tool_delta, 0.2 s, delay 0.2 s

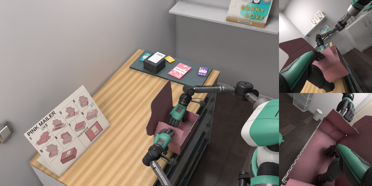R 124 1297 1071, -3 100 1, -63 -1 -77, 78, tips 15 0 124, 21 94 125, 4 93 125, -13 94 121, -27 92 108. L 51 1213 882, 21 88 43, -40 48 -79, 93, tips 15 2 123, 21 -103 123, 4 -109 122, -12 -109 120, -28 -107 101. Base. Camera 2173, -6 69 72, 100 8 0

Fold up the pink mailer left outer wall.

R500498520503502500497t500506501i500499500m500504502r500500500l499502499 L497499505499500500498t500507501i501500502m500506504r500506501l500505503 B500500500
